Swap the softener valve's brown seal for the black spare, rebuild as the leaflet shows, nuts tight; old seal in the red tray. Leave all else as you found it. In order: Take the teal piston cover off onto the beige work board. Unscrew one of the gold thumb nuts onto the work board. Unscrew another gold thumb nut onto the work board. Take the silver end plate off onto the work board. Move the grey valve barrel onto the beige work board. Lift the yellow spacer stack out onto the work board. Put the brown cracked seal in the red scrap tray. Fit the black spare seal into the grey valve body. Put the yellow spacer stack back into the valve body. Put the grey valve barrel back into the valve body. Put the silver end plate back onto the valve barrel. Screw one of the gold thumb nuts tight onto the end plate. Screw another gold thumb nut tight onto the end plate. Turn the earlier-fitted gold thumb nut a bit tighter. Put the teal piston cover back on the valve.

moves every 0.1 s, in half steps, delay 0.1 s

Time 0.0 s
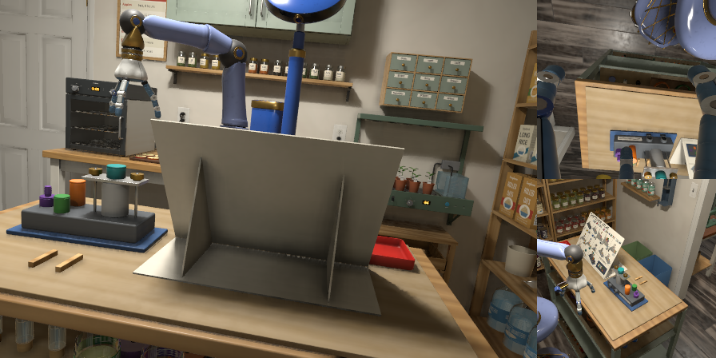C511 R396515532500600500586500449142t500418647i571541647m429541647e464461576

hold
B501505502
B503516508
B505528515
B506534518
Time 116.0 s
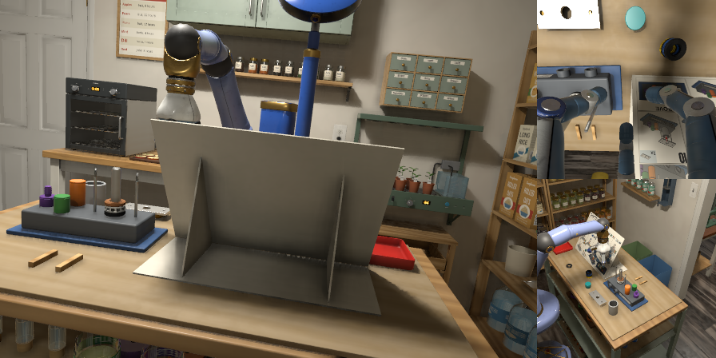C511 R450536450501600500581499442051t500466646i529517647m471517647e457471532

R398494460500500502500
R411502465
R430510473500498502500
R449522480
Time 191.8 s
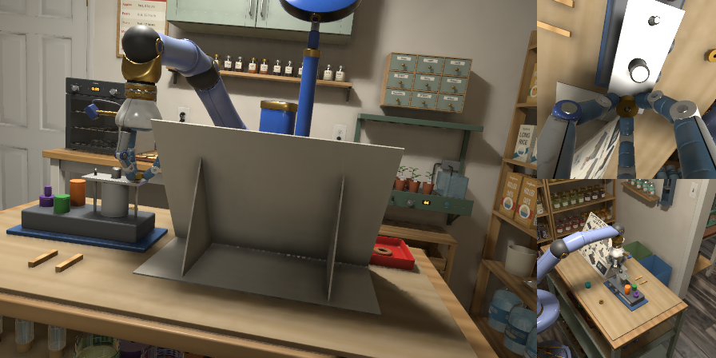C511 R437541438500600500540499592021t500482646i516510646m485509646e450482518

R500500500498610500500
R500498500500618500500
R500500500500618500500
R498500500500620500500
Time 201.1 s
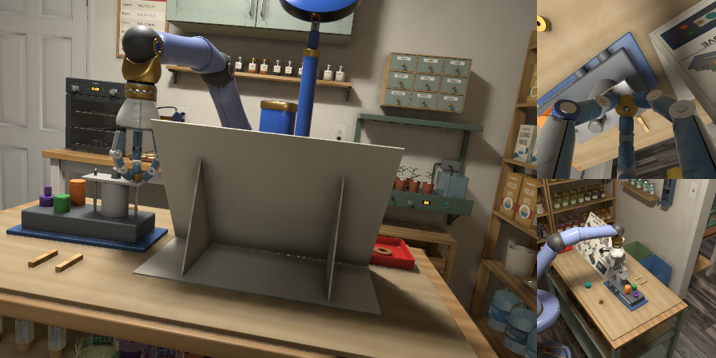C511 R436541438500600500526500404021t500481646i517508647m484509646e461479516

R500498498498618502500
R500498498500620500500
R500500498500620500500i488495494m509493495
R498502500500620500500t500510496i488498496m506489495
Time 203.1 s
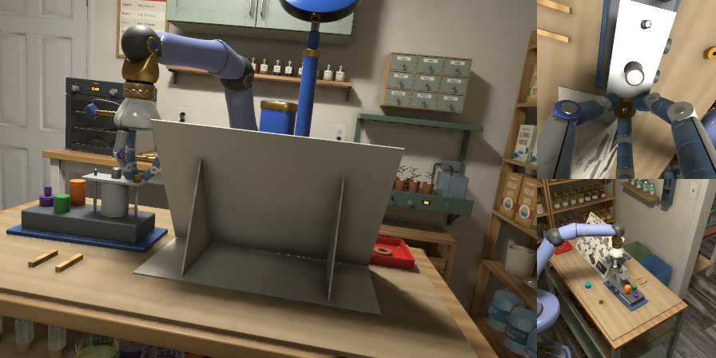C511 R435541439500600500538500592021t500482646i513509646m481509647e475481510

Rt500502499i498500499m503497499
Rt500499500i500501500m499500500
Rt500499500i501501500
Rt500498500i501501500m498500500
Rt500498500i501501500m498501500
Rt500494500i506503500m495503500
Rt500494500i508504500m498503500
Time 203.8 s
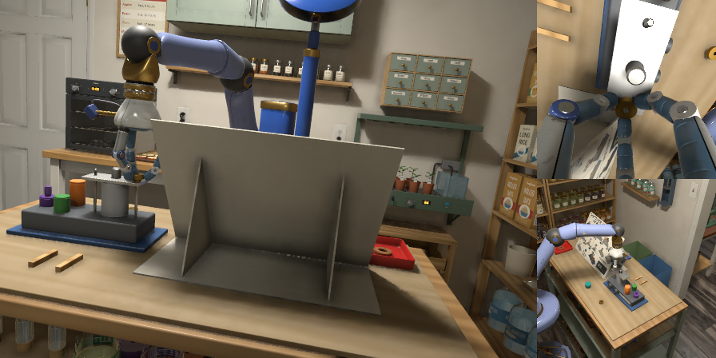C511 R436542439500600500538500593026t500480646i516510646m479509647e475481510

hold
Ri503501500
R500496500
R500484500m500501499
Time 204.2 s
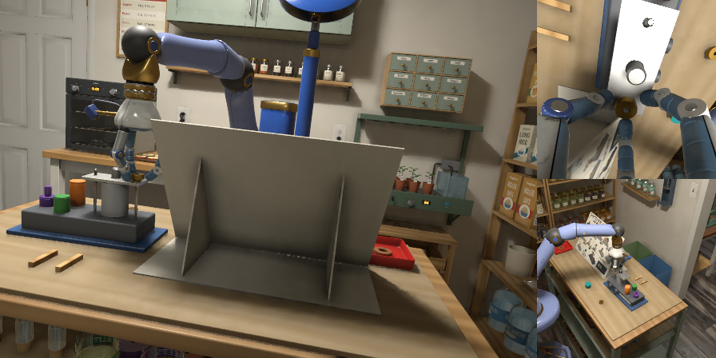C511 R436542439500600500538500593037t500474646i523513646m476512647e475481510

R499472504500498500500
R492466517500480500500m500501500
R486470536500458500500
R479482559500430500500
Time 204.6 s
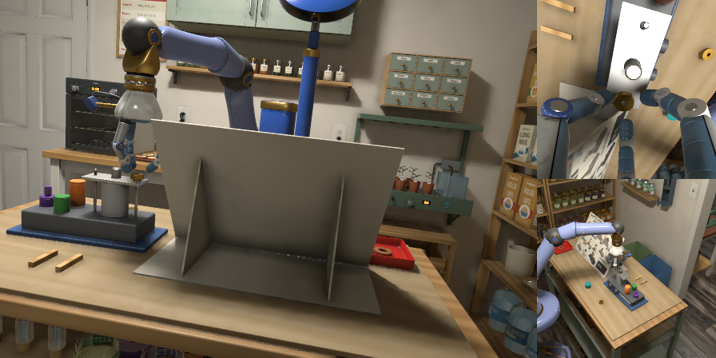C511 R435537440500600500532500595037t500474646i523513646m477513646e474480511

R473492576502408500500
R470500580502396500500
R471504576502394500500
R473510572502392500500
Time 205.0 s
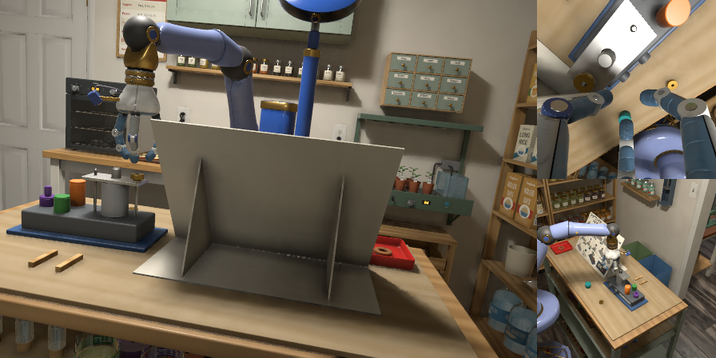C511 R430535454500600500472500596037t500474646i523513646m477513647e473472523

R474514568500392500500
R476524564500390500500
R479534559502390500500
R482546551502390500500
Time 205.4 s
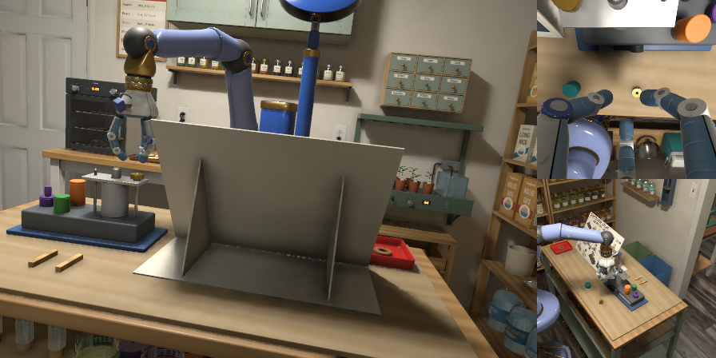C511 R424539470500600500408500539037t500474646i523513646m477513647e471466537

R483554542502392500500
R486564536502392500500
R490574530500392500500
R492578519500402500500
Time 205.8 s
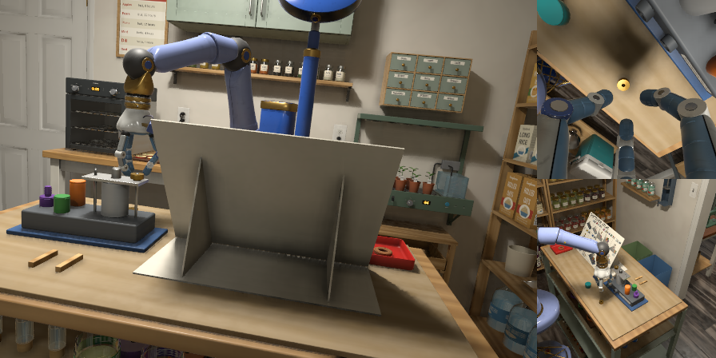C511 R421550478500600500404500471037t500474646i523513646m477513647e469465540

R496576513500412500500
R499564506500436500500
R500546502500460500500
R500524500500480500500
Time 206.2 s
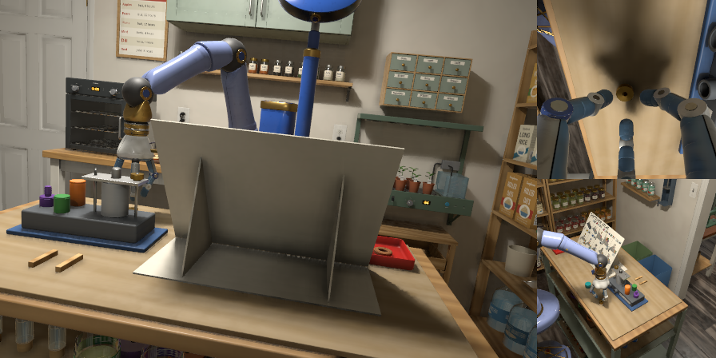C511 R420565481500600500439500420037t500474646i523513646m477513647e466466538

hold
hold
hold
R498510502
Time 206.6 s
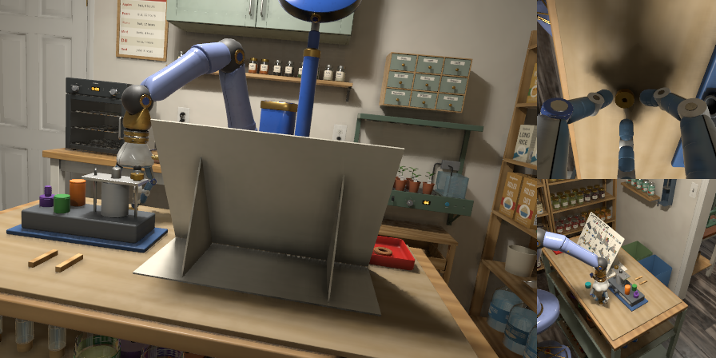C511 R420568481500600500447500415037t500474646i523513646m477513647e465467537

R499518506
R499520504
R500518502
R500516500
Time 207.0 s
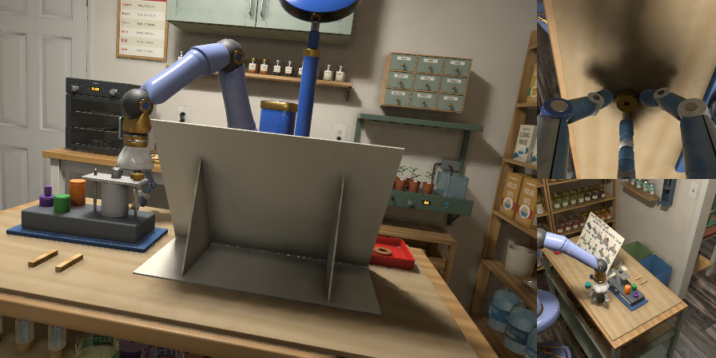C511 R420571482500600500446500416037t500474646i523513646m477513647e465467536

R500512500
hold
hold
hold
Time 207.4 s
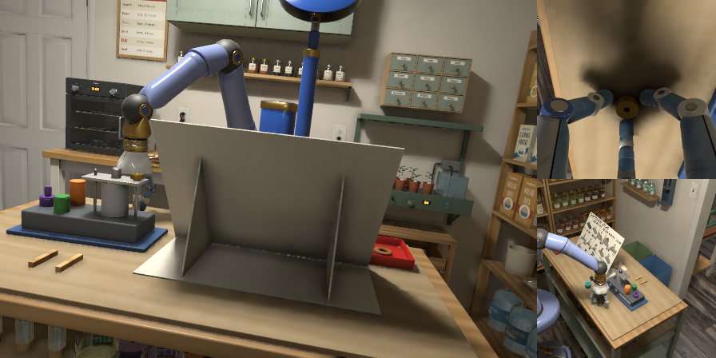C511 R420574482500600500446500416037t500474646i523513646m477513647e464468535

Rt500504500i497498500m505497500
hold
Rt500504501i497498501m505497500
Rt500504501i497498501m505497500
Rt500505500i496498500m505497500
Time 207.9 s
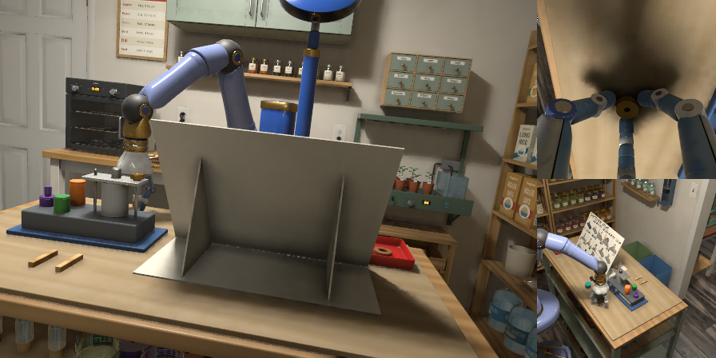C511 R420574482500600500446500416029t500477647i520511646m481511647e464468535

Rt500506500i495497500m505497500
Ri499500500m501500500
Rt500504498i494497497m506497497
Rt500508496i490494495m511494494
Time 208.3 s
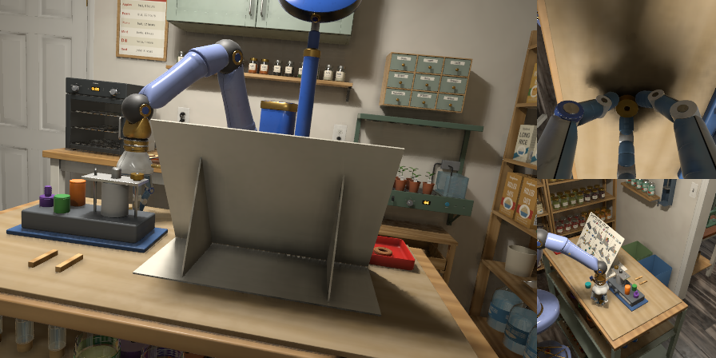C511 R420574482500600500447500416023t500482648i518511648m483510648e464468535

Rt500510495i486492493m514491492
R500496500t500510495
R500488500m513492493
R500478498500490500500
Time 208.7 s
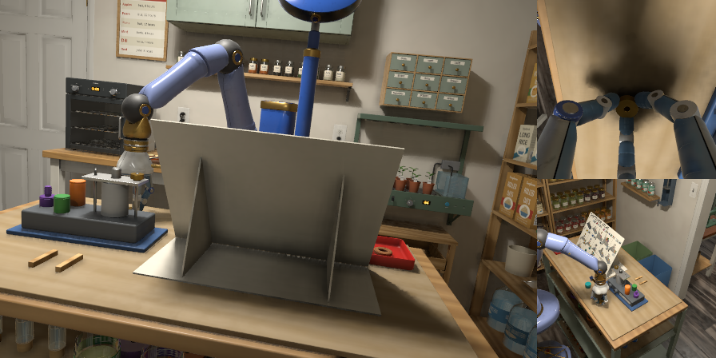C511 R420573482500600500447500416021t500482647i517510647m485509647e464468535

R499466494500474500500
R496454484500450500500
R496444472500422500500
R493440465500402500500
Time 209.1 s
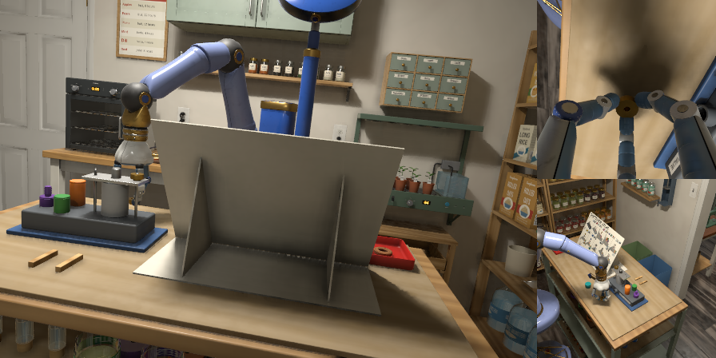C511 R419565480500600500471500404021t500482647i517510647m485509647e465467537

R495444458500396500500
R495450458502396500500
R495454458502394500500
R493456459500394500500
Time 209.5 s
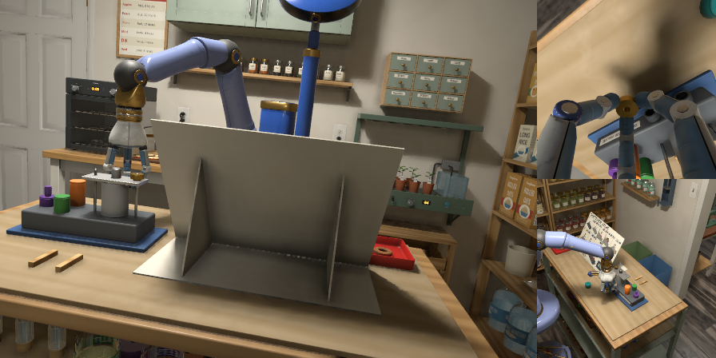C511 R418554471500600500545500410021t500482647i517510647m485509647e463468536

R493460459500394500500
R495460458500394500500
R495462458500394500500
R494460456500394500500
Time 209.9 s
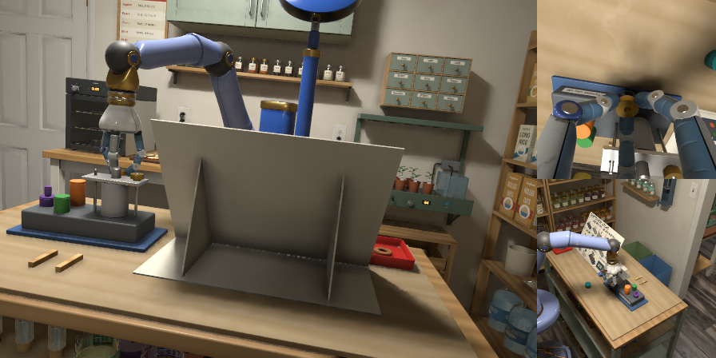C511 R417545462500600500595500467021t500482647i517510647m485509647e458470532

R492460455500396498500
R492460453500394498500
R494460450500394500500
R493460446500398500500
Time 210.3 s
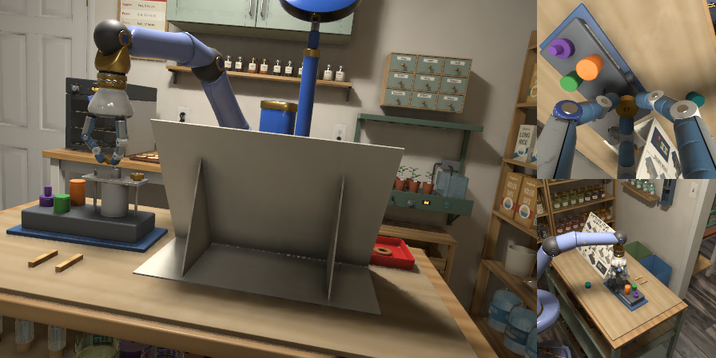C511 R415537453501600500591499542021t500482647i517510647m485509647e452476526

R493464442500406500500
R494482450500424500500e469560447
R497504464500448500500e458556469
R496512480498472500500e459540491
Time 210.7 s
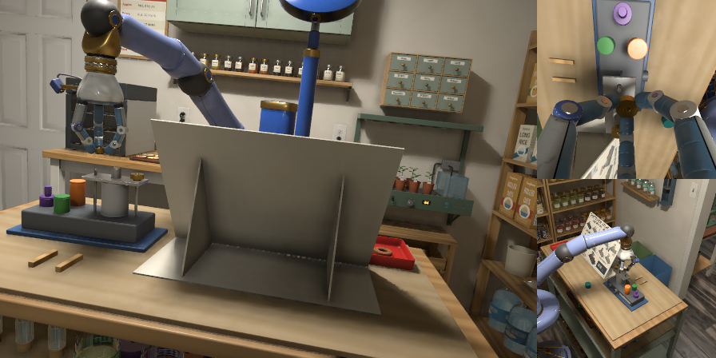C511 R414531442500600501549499587021t500482646i517510647m485509647e446487515

R495506493498488500500e476518501
hold
hold
hold
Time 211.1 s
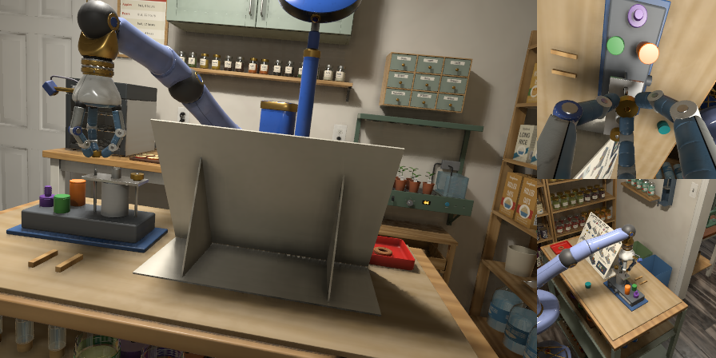C511 R414532440500600500541500591021t500482646i517510647m485509647e441492513

R500520498
R502540498
R502536500
R500520500
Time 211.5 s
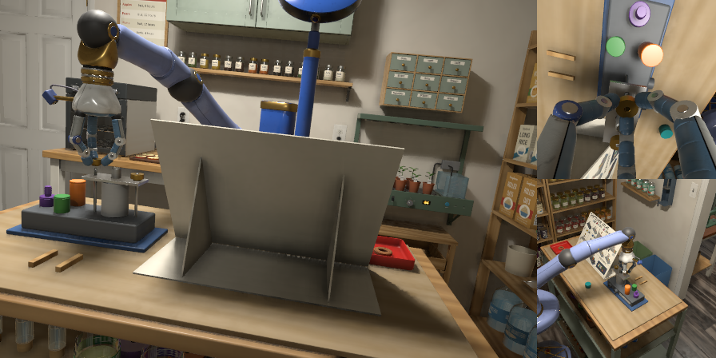C511 R414537440500600500541500591021t500482646i517510647m485509647e440492515

R500508500
R500506500
hold
hold
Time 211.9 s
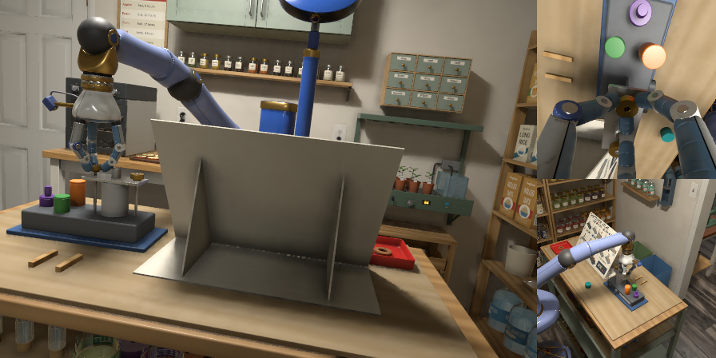C511 R414540440500600500541500591021t500482646i517510647m485509647e439491516

hold
R500502500
R500506500t500508496m512492493
R500508500
R500508500500506500500
R500504498500536500500i488493494m511493494
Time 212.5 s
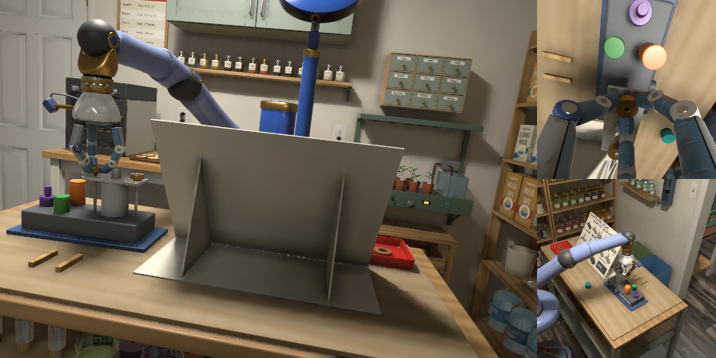C511 R414541440500600500541500591021t500482646i517510647m485509646e439491516

R500504498500570500500
R498504498500598500500i488495494m509491495
R498504498500612502500m508490495
R498502500500620502500t500508497
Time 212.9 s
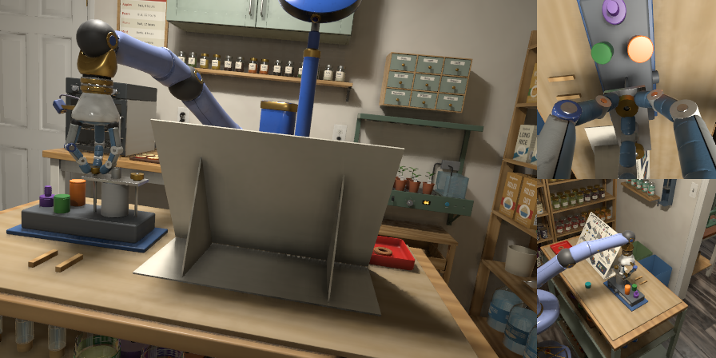C511 R414541440501600500576499565021t500482646i517509646m486510646e440491516

R498502500500622502500
R498502500500622502500
R498502500500620502500
R498502500500620500500
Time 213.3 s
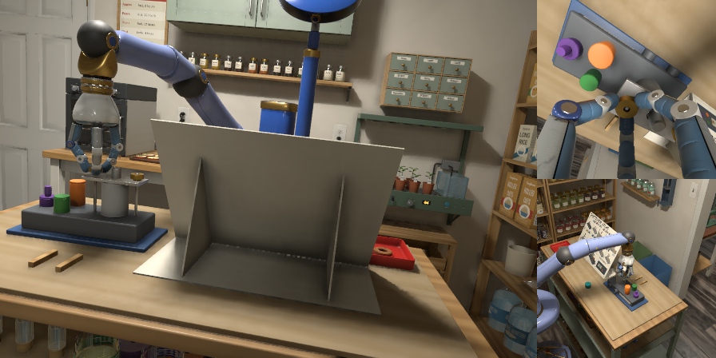C511 R414541440500600500599500484021t500482646i517510646m485509646e443489515

R498502500500620500500
R498502500500622500500
R498502500500622500500
R498504500500622500500i487498494m509490494
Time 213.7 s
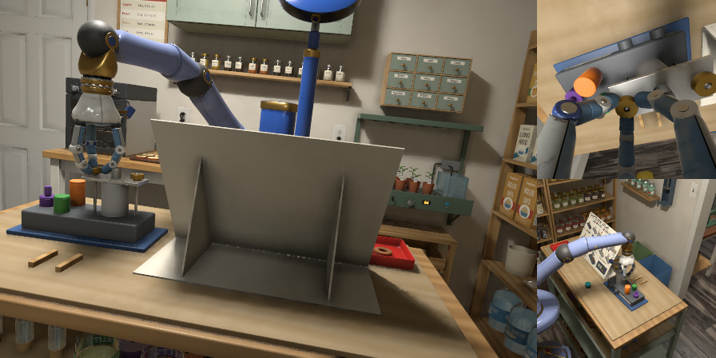C511 R414541440500600500552500414021t500482646i518507646m485510646e446488514

R498504500500620502500
R500502500500620502500
R498502500500620502500
R498502500500620502500
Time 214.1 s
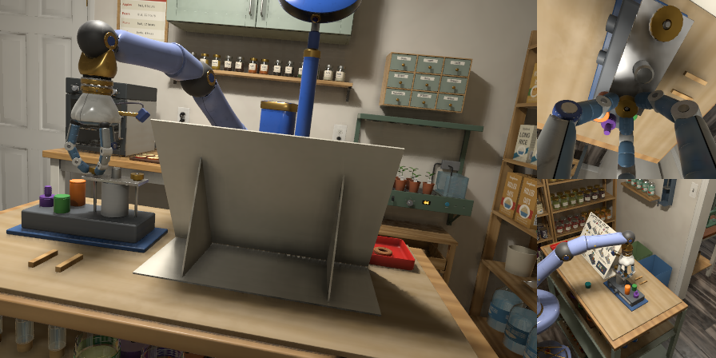C511 R414541440500600500467500406021t500482647i517510646m485508646e449487513

R498502500500618500500
R498502500498620500500t500509496i489495496m510492495
R498502500498620502500
R500502500500620502500
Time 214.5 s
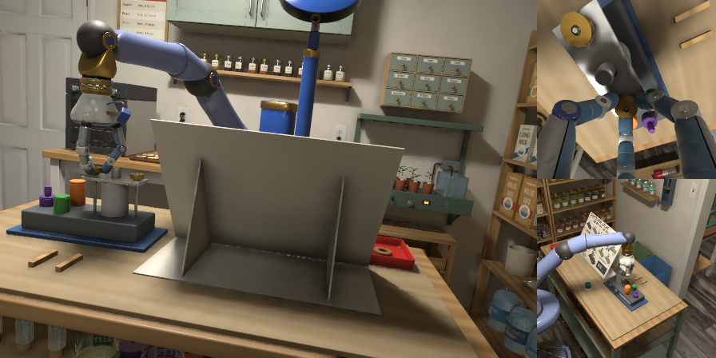C511 R414541440500600500407500464021t500481647i516510646m484508646e451487512

R500502498500618500500
R498502498500620500500e505502495
R498502498500620500500i491494495
R498502498500618502500
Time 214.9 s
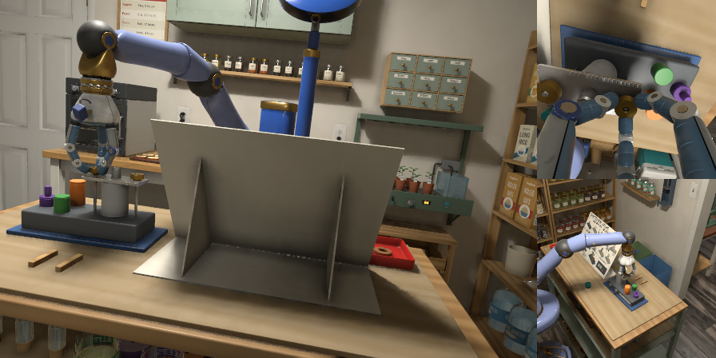C511 R414541440500600500413500549021t500481647i515510646m484508647e454487510

R498502498500618502500
R498502498498620502500
R498502498498614502500
R498502498500588500500i492493496
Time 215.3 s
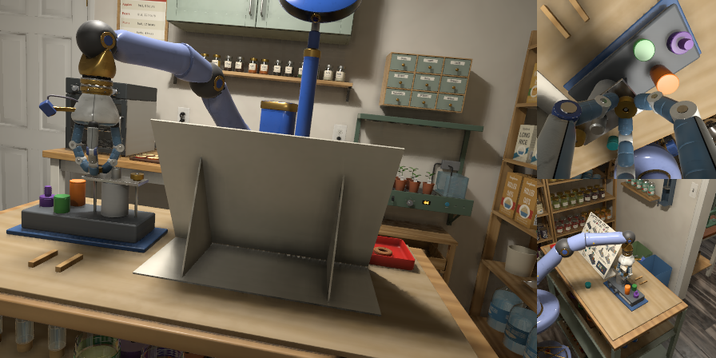C511 R414541440500600500481500598021t500482646i515510646m483508647e456487509

R496502499500558500500
R496502499500542500500
R496502499500538502500
R496504499500538502500
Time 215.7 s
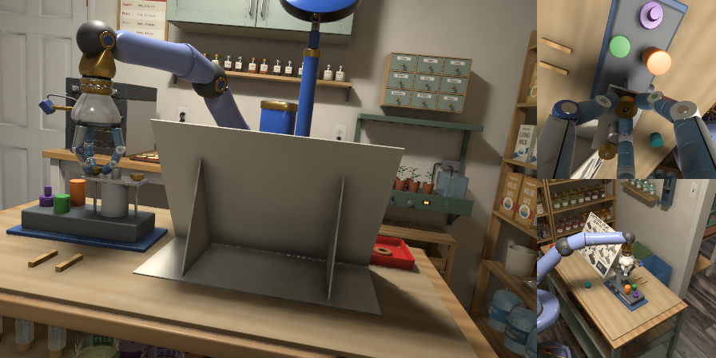C511 R414541440501600500531500595021t500482646i516510646m484508647e457488508

R498504498500538500500e526512479
R496504499500526500500
hold
R496504499t500509496m508488494e509504493
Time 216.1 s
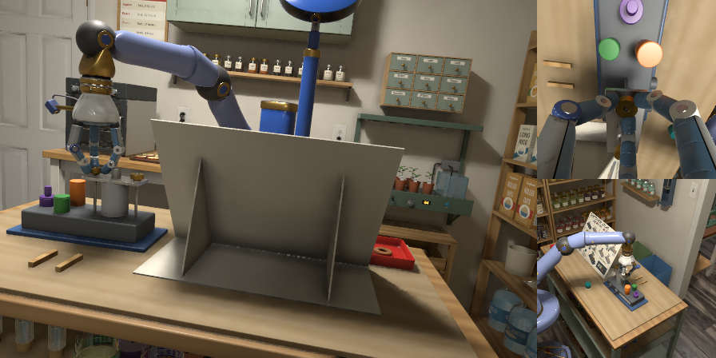C511 R414541440502600500553499585020t500482646i517509646m486511647e460489505

hold
hold
R496502499t500508497i493496497m508492495
R498500498501496504500t500503499i497499499m503496498
